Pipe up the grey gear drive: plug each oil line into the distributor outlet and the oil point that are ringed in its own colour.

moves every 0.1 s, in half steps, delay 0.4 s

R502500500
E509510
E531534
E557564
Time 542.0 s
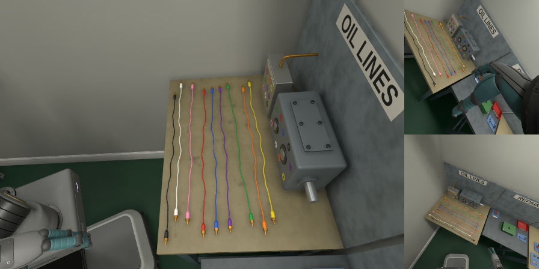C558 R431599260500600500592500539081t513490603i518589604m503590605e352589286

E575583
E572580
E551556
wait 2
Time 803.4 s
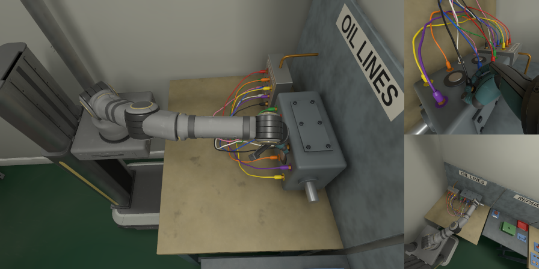C558 R551661337559577474496534594006t518527590i516553592m505538553e451620338

R379444500e380438477
R381444499
R387444499
R401450499
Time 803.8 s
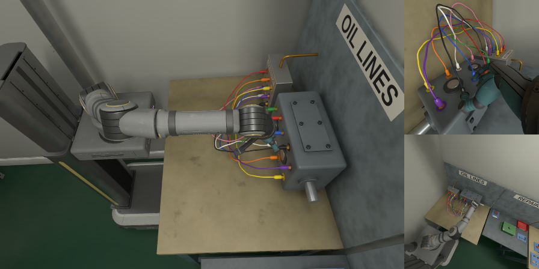C558 R538653338559577474496534594032t514509593i513571594m505536560e434607331

R415456501
R434466501
R450474501
R470484500
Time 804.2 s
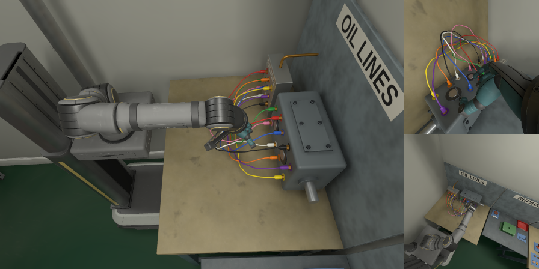C558 R520644338559577474497534594035t513507594i513572594m505536562e416599330

R484490500
hold
hold
hold
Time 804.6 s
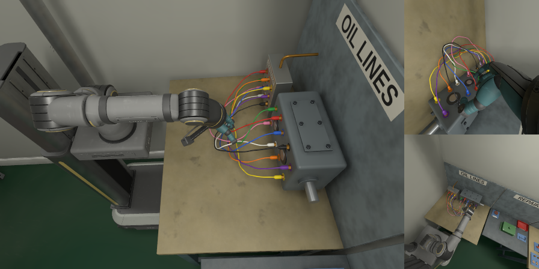C558 R510639338559577474496534594035t513507594i513572594m505536562e408597331

hold
hold
hold
hold
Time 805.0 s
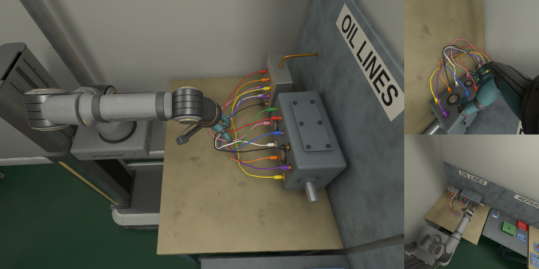C558 R508638338559577474496534594035t513507594i513572594m505536562e406596331

hold
hold
hold
hold
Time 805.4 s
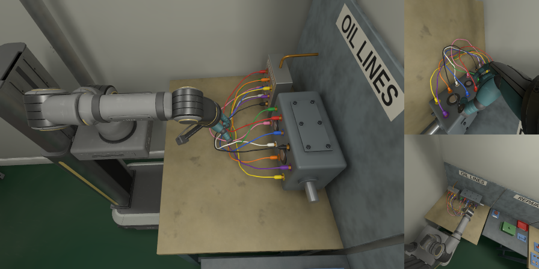C558 R508638338559577475496534594035t513507594i513572594m505536562e406596331

hold
hold
hold
hold
